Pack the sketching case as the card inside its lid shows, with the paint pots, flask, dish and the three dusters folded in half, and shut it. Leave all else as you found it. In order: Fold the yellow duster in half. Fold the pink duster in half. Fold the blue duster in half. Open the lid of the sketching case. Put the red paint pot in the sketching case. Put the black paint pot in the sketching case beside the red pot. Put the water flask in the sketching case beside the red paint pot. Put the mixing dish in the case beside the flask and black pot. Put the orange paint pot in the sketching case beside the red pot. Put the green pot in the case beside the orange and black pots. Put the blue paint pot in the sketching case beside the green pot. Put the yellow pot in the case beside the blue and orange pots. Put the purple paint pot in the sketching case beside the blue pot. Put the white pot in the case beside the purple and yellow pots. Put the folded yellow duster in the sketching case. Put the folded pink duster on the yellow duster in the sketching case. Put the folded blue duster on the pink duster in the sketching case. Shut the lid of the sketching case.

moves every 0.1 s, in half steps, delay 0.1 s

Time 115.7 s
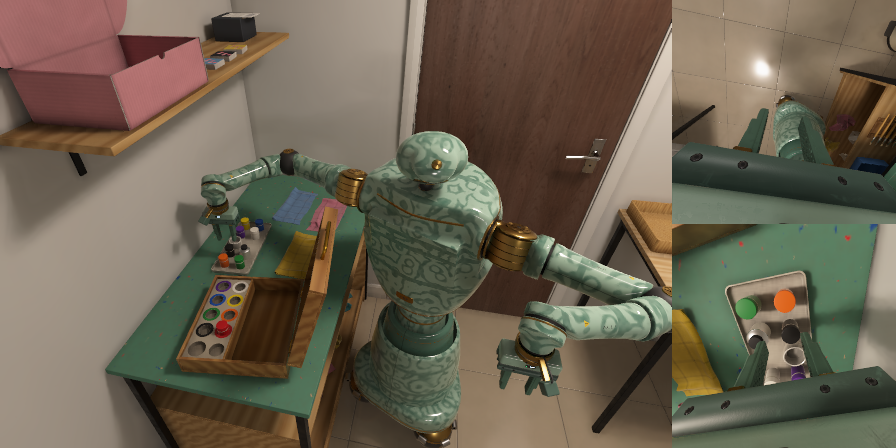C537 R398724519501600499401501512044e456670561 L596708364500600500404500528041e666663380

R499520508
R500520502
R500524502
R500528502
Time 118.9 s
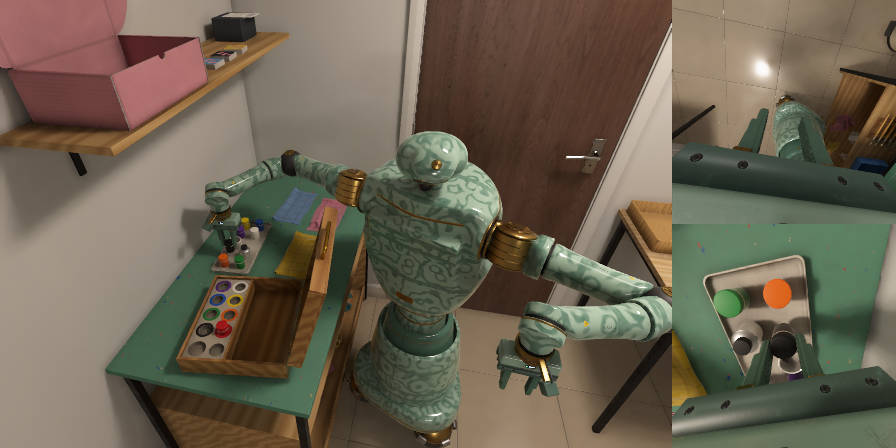C537 R397730521500600500401500512031e458671562 L596708364500600500404500528041e666663380

R499436482
R501458460
R502480438
R503494426
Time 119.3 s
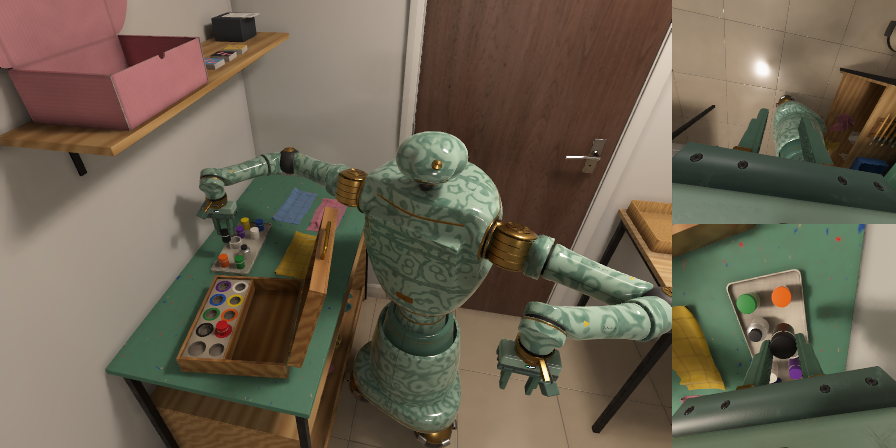C537 R398717517500600500401500512031e455668561 L596708364500600500404500528041e666663380

R502498420500502500500
R504498417
R502498418
R502500420
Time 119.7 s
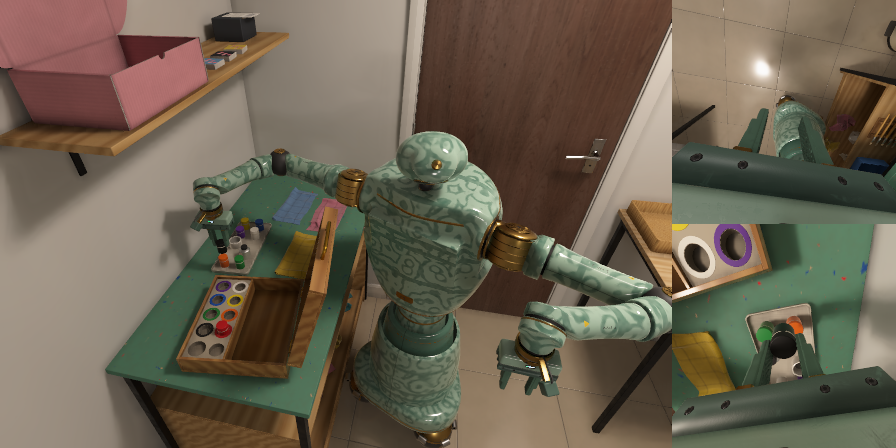C537 R398716500500600501401500513031e448665552 L596708364500600500404500528041e666663380

R502500420
R502498420
R504498419
R502498420e474480442
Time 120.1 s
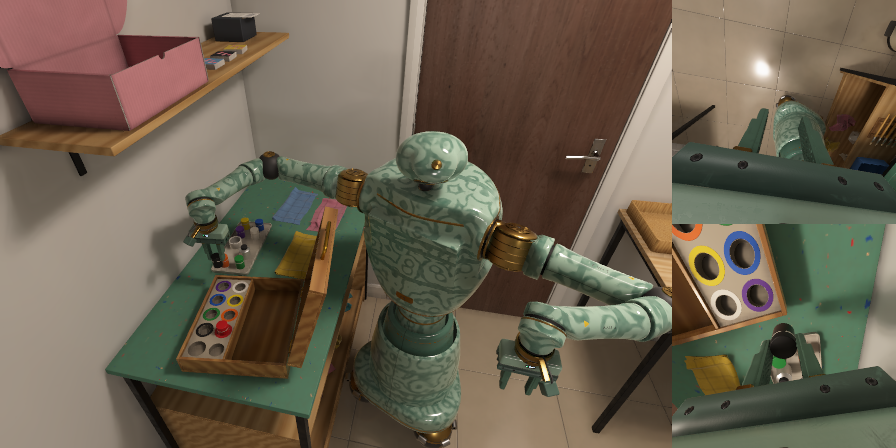C537 R399716482501600500401501513031e441662541 L596708364500600500404500528041e666663380

R502498418
R502496420
R504500419
R502498420
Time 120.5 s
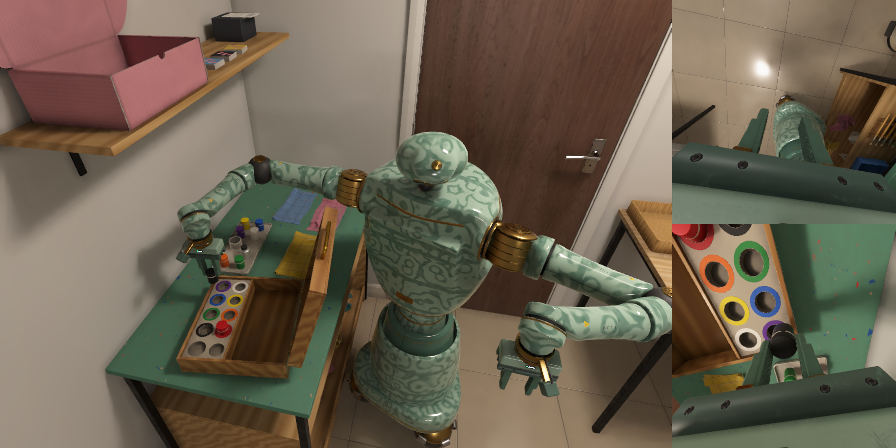C537 R400716464501600500401501513031e436659527 L596708364500600500404500528041e666663380

R502498420
R502500420500500502500
R502500420
R502498420
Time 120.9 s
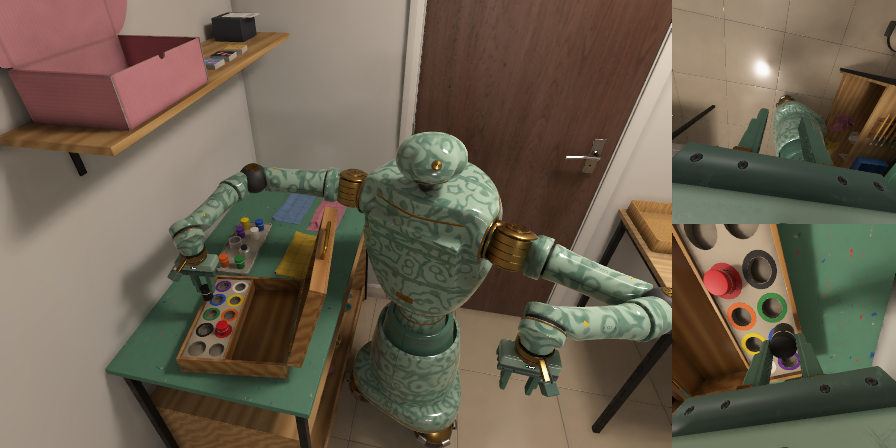C537 R400716446501600501401501513031e433658510 L596708364500600500404500528041e666663380

R502500422
R503512436
R503528452
R500534476
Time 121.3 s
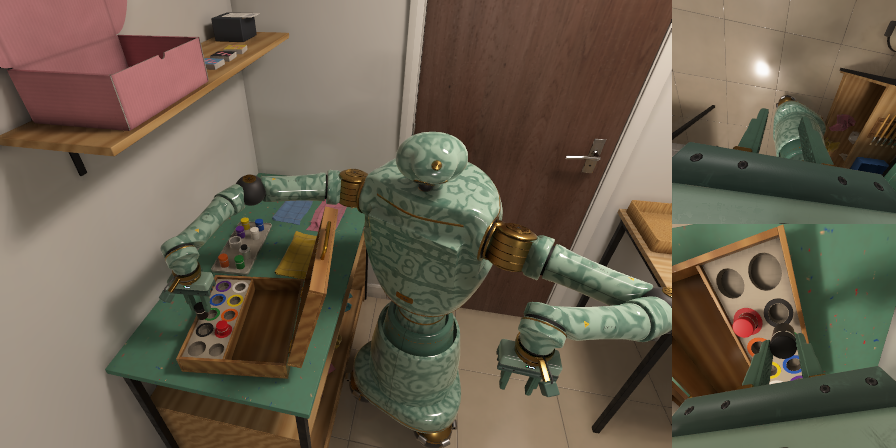C537 R401718430501600501401501513031e434658494 L596708364500600500404500528041e666663380

R500532494
R500520502
hold
hold
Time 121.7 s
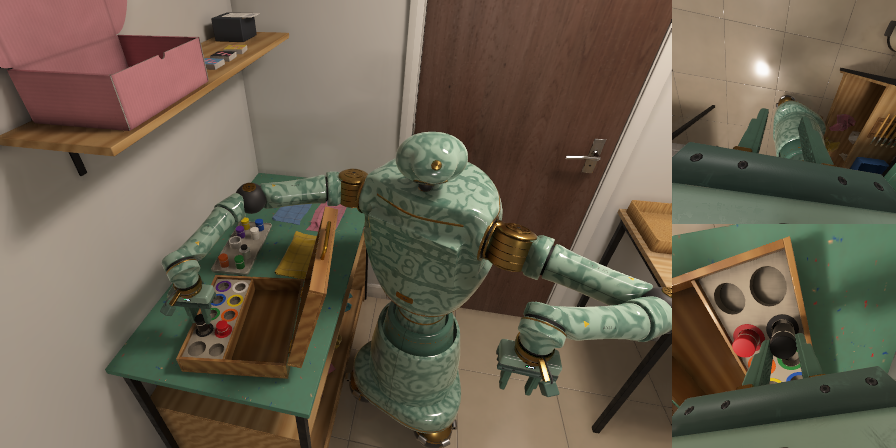C537 R401724426501600500401501513031e435662490 L596708364500600500404500528041e666663380

hold
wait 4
R502500502
R504502500498498502500
R504506500
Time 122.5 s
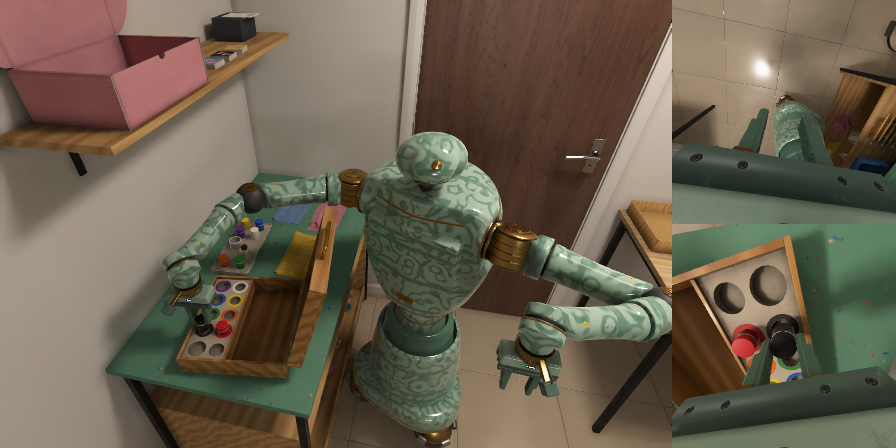C537 R402725426500600500401500513031e435662490 L596708364500600500404500528041e666663380

R502508500
R500508500
R500508500
R500506500
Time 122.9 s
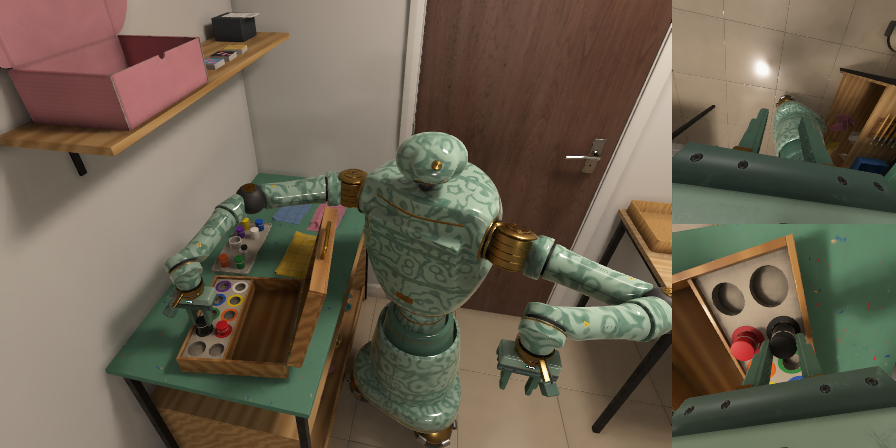C537 R402726426500600500401500512031e435662491 L596708364500600500404500528041e666663380

R500506500
R500508502
R502508502
R502508500
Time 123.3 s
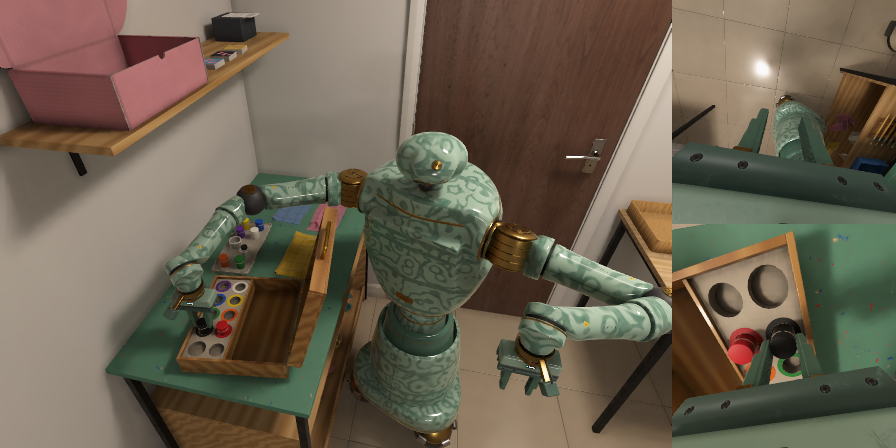C537 R402728426500600500401500512031e435663491 L596708364500600500404500528041e666663380

R500508500
R500508500
R500506502
R500498502
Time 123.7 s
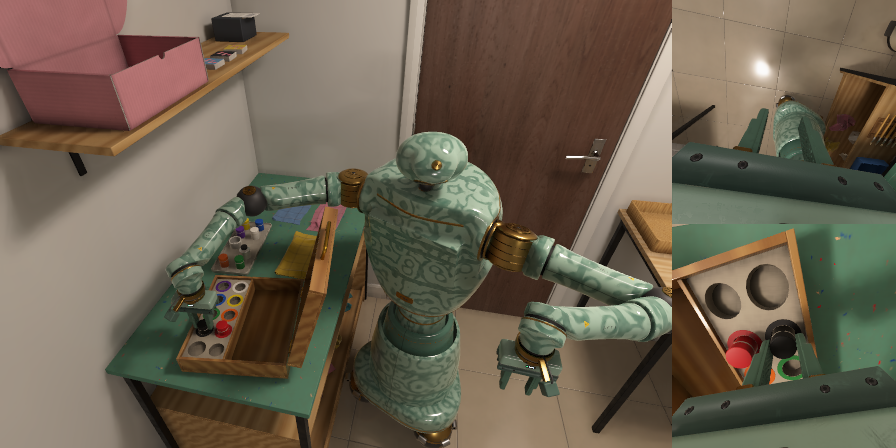C537 R402730426500600499401500512031e435664490 L596708364500600500404500528041e666663380

hold
hold
hold
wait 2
R502500500500500500510
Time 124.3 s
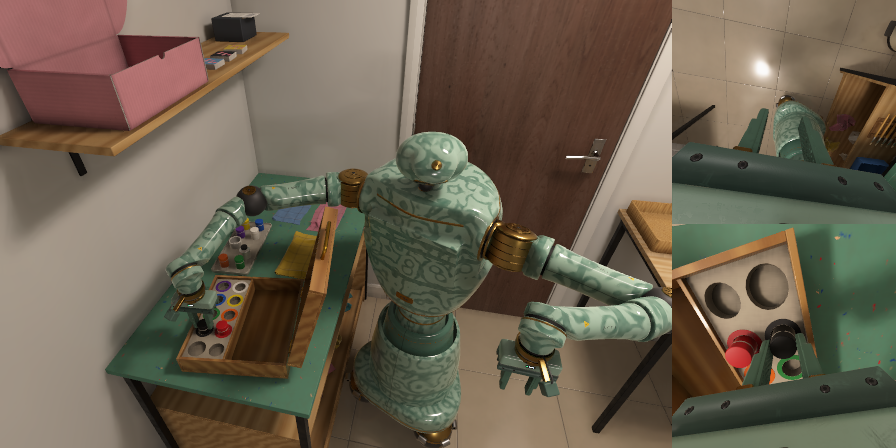C537 R402730426500600500401500512031e435664491 L596708364500600500404500528041e666663380

hold
hold
hold
R500498500
R500494500
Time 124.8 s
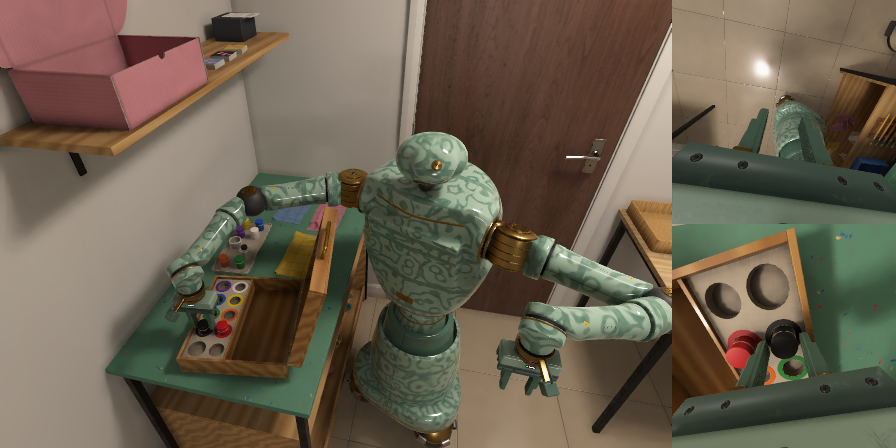C537 R402730426500600500401500512041e435664491 L596708364500600500404500528041e666663380

R500490502
R500476502
R500462504
R503458520
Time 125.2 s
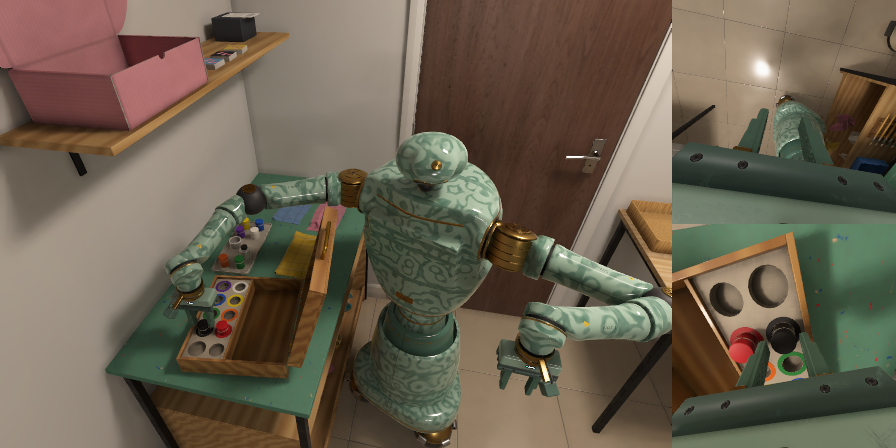C537 R402726426500600499401500512041e434663491 L596708364500600500404500528041e666663380

R505464542
R507480564
R509494578502500498503
R510500584
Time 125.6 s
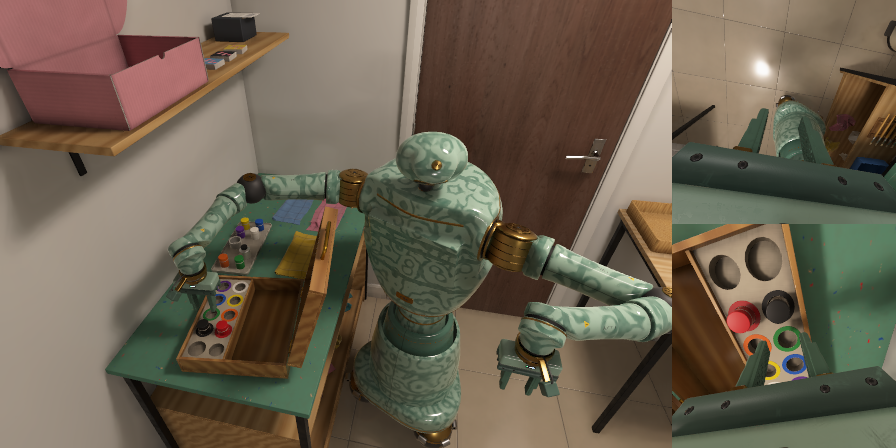C537 R403720437499600499401499512041e433659500 L596708364500600500404500528041e666663380

R510500586
R512500585
R512500585
R510502586
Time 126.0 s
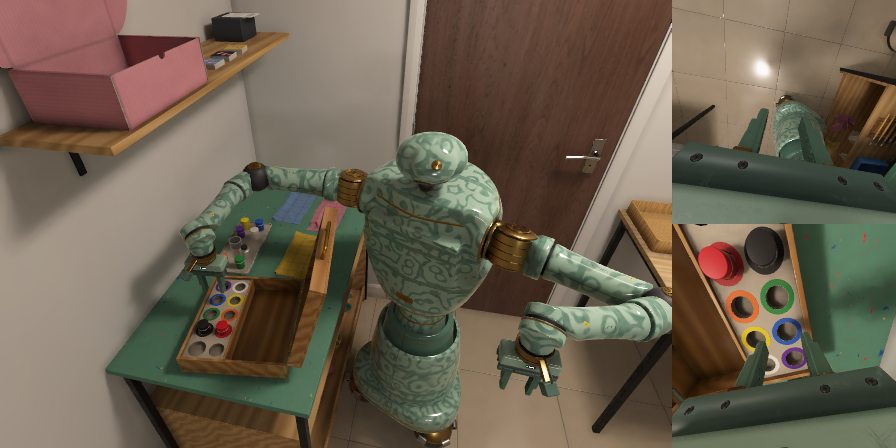C537 R405720455499600500401499512044e434660519 L596708364500600500404500528041e666663380

R510502584
R510500586
R510500584500500498503
R510500584
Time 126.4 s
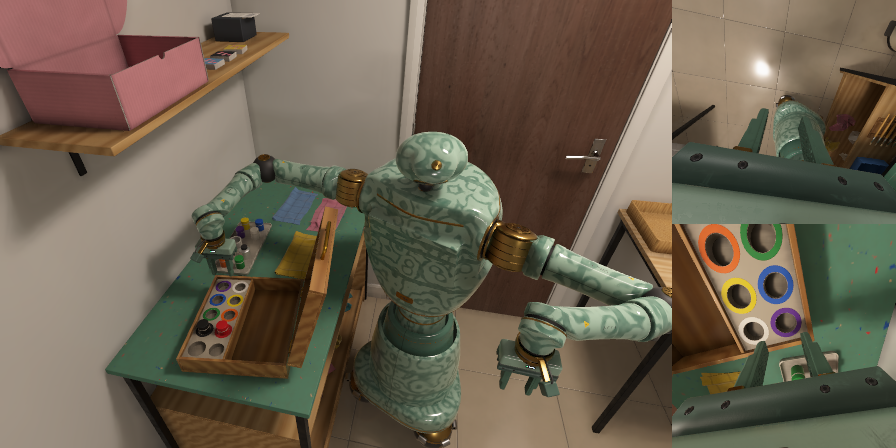C537 R407721473499600500401499512044e439662536 L596708364500600500404500528041e666663380

R510500584
R510500584
R510500582
R510500584
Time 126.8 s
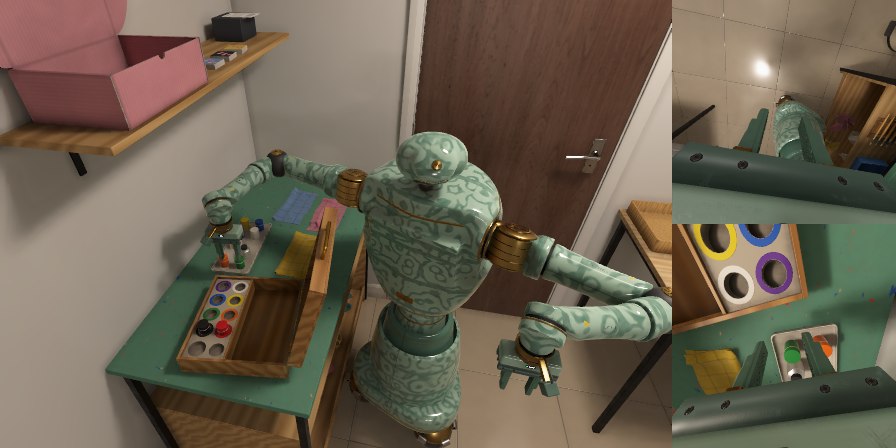C537 R408721491499600500401500512047e447665551 L596708364500600500404500528041e666663380

R510500584502500498503e546516553
R510502584e546520549
R509504578
R509518566
